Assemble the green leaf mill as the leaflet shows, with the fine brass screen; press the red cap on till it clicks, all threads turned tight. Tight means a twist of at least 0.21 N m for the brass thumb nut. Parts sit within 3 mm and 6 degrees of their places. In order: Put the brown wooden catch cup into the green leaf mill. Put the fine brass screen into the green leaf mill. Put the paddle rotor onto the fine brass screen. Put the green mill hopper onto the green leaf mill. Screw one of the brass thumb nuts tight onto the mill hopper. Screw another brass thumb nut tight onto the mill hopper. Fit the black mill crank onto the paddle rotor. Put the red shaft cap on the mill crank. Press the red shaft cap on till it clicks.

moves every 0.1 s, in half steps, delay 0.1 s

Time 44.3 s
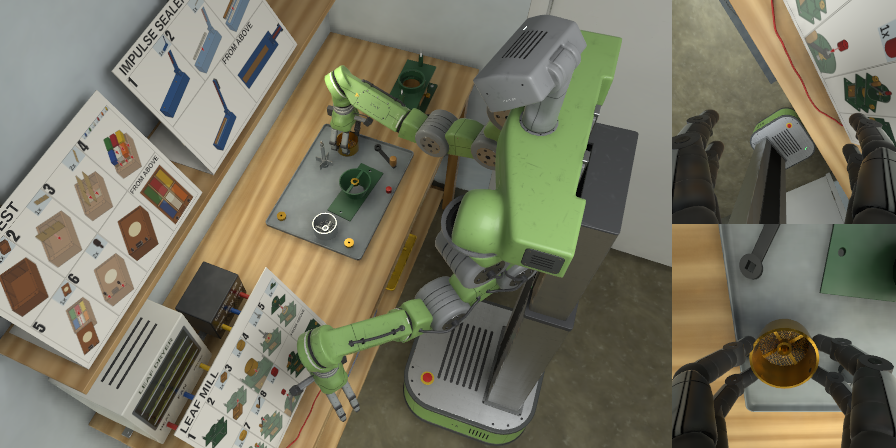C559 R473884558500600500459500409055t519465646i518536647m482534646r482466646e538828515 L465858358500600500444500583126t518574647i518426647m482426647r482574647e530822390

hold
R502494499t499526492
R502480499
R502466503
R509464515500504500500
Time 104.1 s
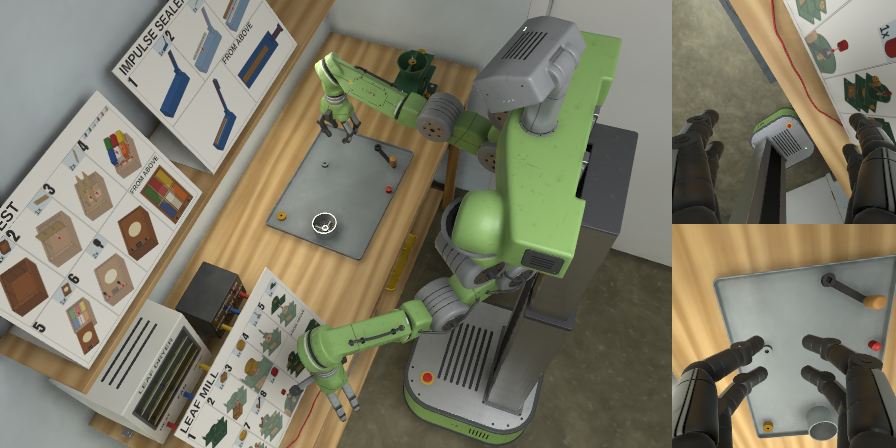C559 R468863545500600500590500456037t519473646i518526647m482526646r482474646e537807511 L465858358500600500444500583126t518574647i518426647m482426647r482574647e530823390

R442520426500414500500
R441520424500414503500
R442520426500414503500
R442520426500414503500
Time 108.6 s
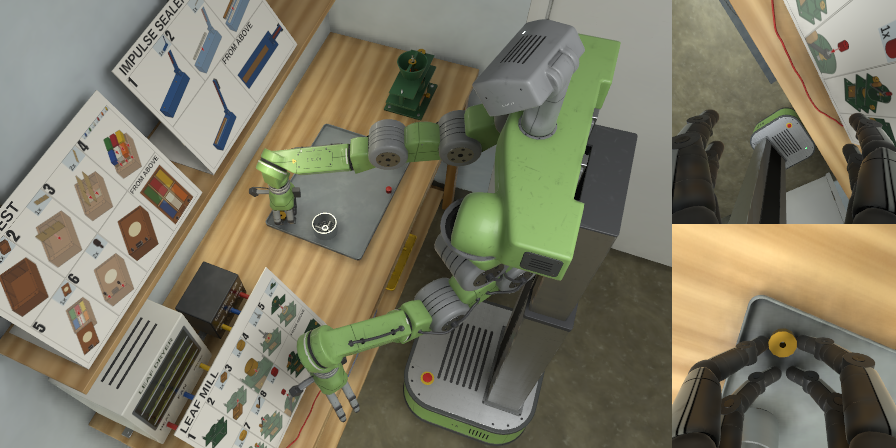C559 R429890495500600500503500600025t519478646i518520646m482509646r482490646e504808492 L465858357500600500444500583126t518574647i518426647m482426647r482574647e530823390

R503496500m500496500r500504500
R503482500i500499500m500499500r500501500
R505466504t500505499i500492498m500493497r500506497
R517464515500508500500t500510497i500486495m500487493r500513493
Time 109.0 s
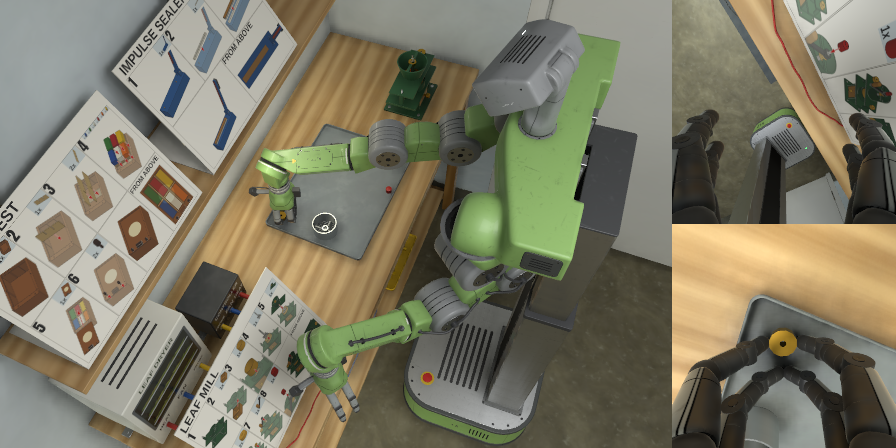C559 R429889495500600500503500600026t519478646i518520647m482506647r482492647e504808492 L465858357500600500444500583126t518574647i518426647m482426647r482574647e530823390

R532474531500520500500t500504500i500497500m500498500r500503500
R553478552500532500500t500502501i500499502
R570476570500542500500t500501502i500501503
R582474583499552498500t500503501i500498502
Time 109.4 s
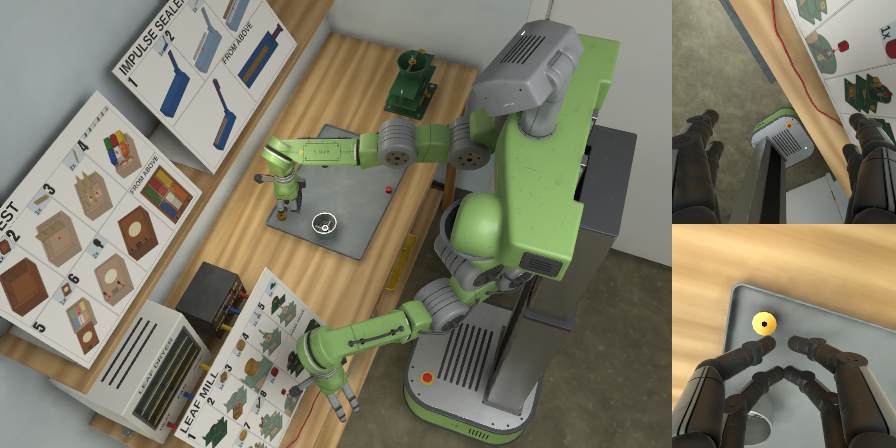C559 R435883501499600500516500599013t519484646i518513645m482506647r482493647e512811494 L465858357500600501444500583126t518574647i518426647m482426647r482574647e530823390

R589472591499558498500t500504500i500495500
R591472594500558497500t500505500i500495500
R592472595500558497500t500505500i500494499
R591472594500560497500t500505500i500495500
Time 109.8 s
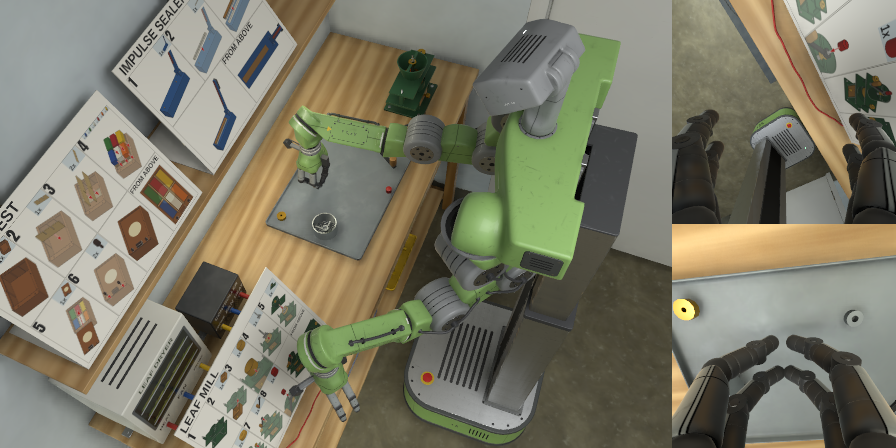C559 R453877520499600500554501584005t519489646i518510647m482507648r482493647e529816501 L465858358500600501444500583126t518574647i518426647m482426647r482574647e530823390

R591472594500560497500t500505500i500496500
R591472594500560497500t500502499i500496499m500493498r500506498
R591470594500558497500t500507497i500490495m500487495r500513495
R591470594500558497500t500504498i500494497m500492497r500508497
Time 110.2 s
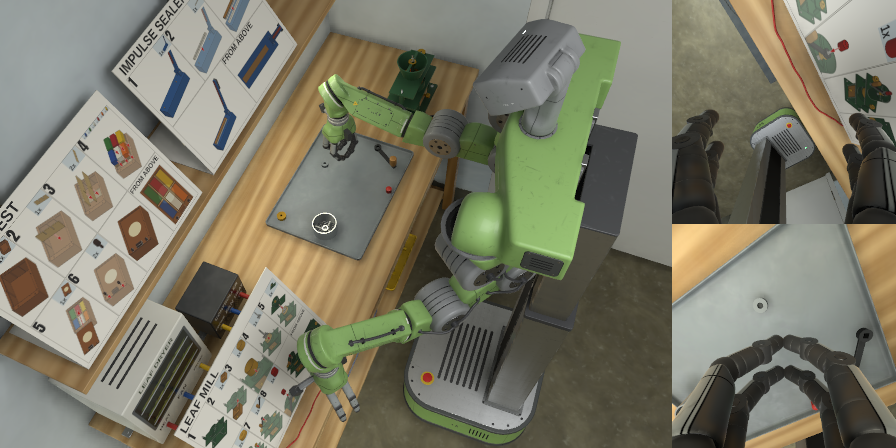C559 R472871539498600500585501553000t519493647i518506647m482506648r482493647e542817506 L465858358500600501444500583126t518574647i518426647m482426647r482574647e529823390

R591472594500560497500
R592472595500560497500t500503499m500494497r500507497
R591470594500560497500
R590470592500558497500
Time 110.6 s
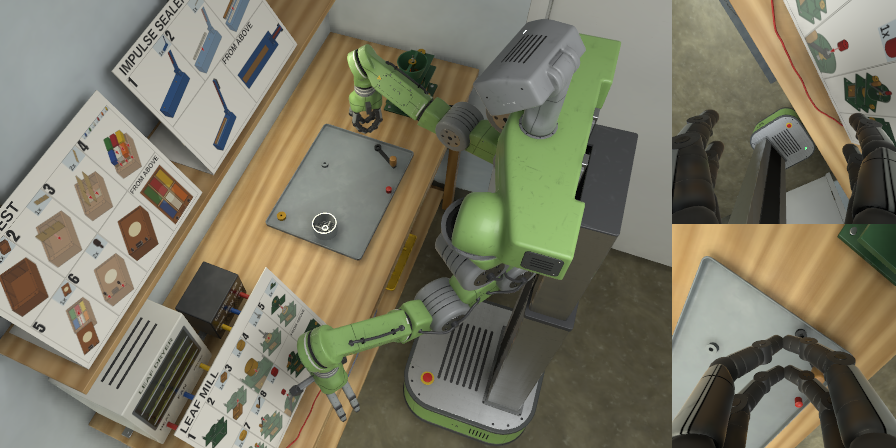C559 R492865559499600500599501513000t519493647i518505646m482506648r482494647e551816511 L465858358500600500444500583126t518574647i518426647m482426647r482574647e529823390

R587472589500556497500r500506497
R577476579500548497500t500503498i500496498m500494497
R564482562502540499500
R541494539502526499500
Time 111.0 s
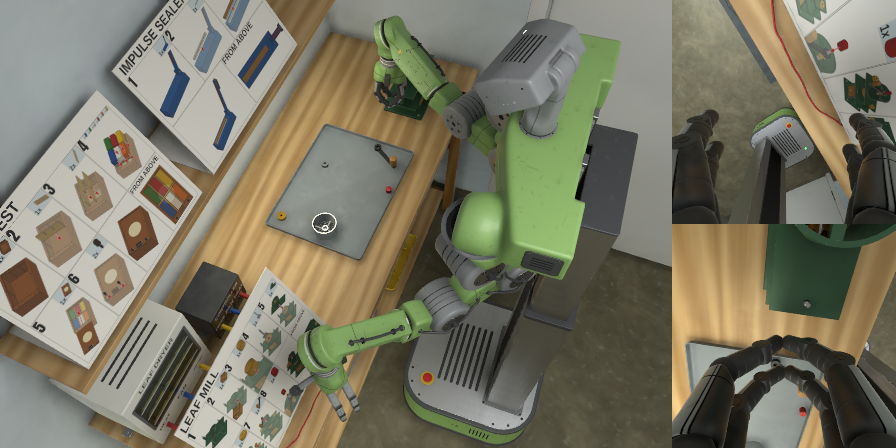C559 R510859578499600500596500472000t519493647i518505646m482506647r482494647e555813518 L465858358500600500444500583126t518574647i518426647m482426647r482574647e529823390

R523504523502514499500
Rm500495497r500505497
R503502500500502500500
hold
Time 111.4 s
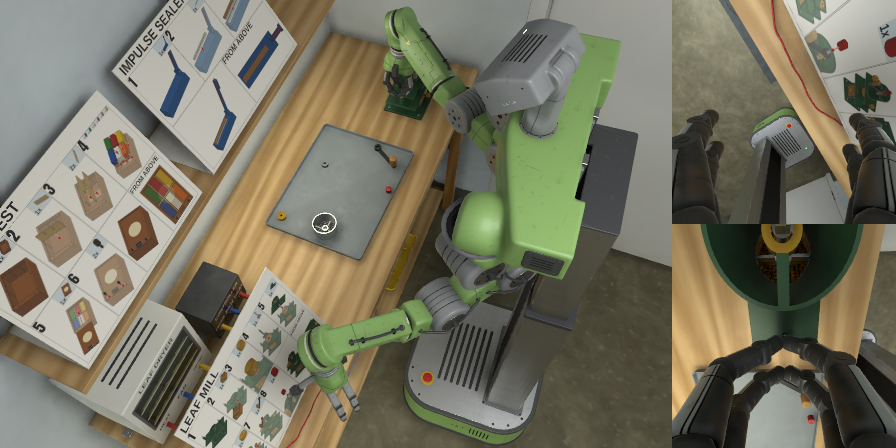C559 R515859584500600500592500460000t519493646i518506646m482506647r482494647e556814521 L465858358500600500444500583126t518574647i518426647m482426647r482574647e529823390

Rt500502499
R500498497500498500500
R489496486500492500500t500497499i500503499m500502499r500498499
R475496471500482500500t500487500i500514500m500514500r500486500
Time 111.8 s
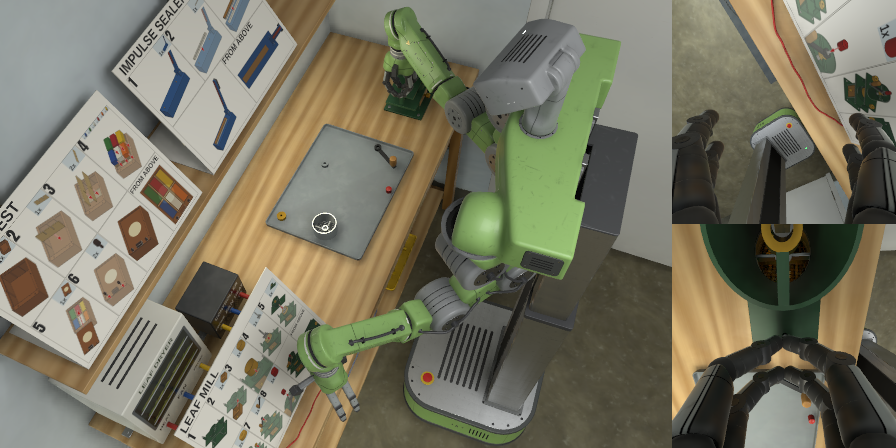C559 R515859584500600500592500460000t519493646i518505646m482506647r482494646e556814521 L465858358500600500444500583126t518574647i518426647m482426647r482574647e529823390

R457502452500470500500t500481501i500521501m500522501r500478501
R441510434500462500500t500484501i500519501m500520501r500480501
R426514421500452500500m500512500r500488500
R420518413500446500500
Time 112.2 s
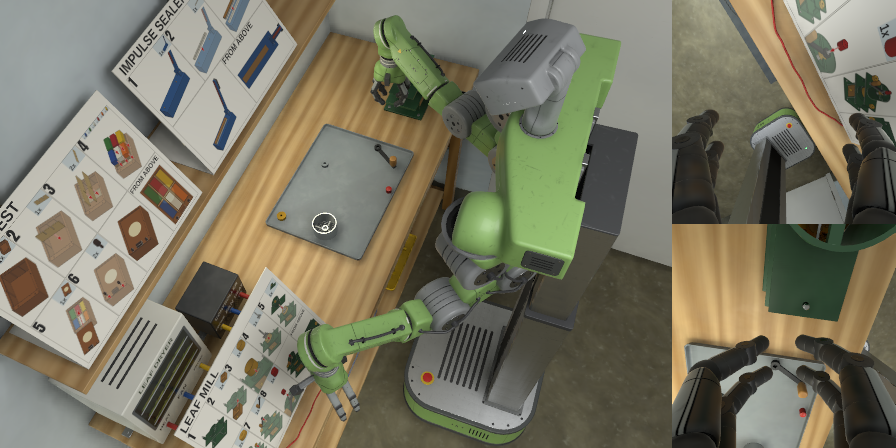C559 R506860574500600500598500479031t519476647i518522647m482524647r482476647e554814516 L465858358500600500444500583126t518574647i518426647m482426647r482574647e529823390

R416520408500444500500m500501500r500499500
R414520410500444503500
R416518411500444503500m500499500r500501500
R416518411498444501500
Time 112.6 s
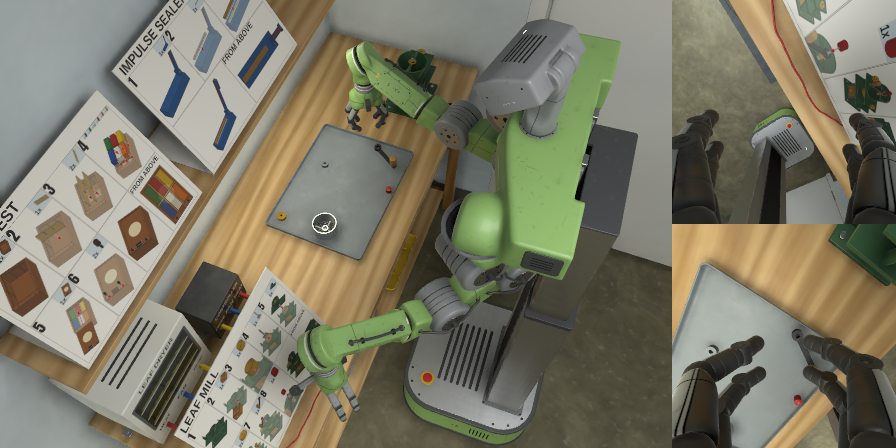C559 R488864555501600501598499520038t519473647i518527647m482528647r482472647e548816510 L465858358500600500444500583126t518574647i518426647m482426647r482574647e529823390

R414518410498444501500t500501500i500499500m500498500
R416516411500444503500m500499500r500501500
R416516411500444503500
R416516411500444503500
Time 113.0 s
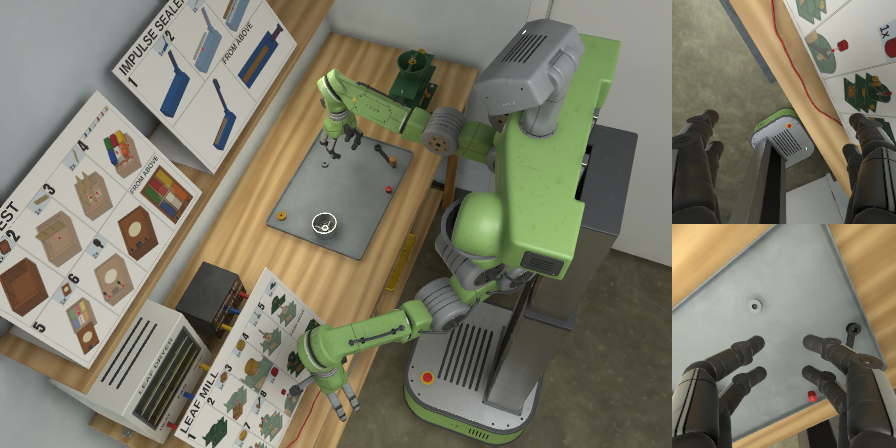C559 R469868536501600501581499559037t519474647i518527647m482527647r482473647e539816505 L465858358500600500444500583126t518574647i518426647m482426647r482574647e529823390

R414516410500444503500
R416516411498444501500
R414516412498444501500
R415516414498446504500
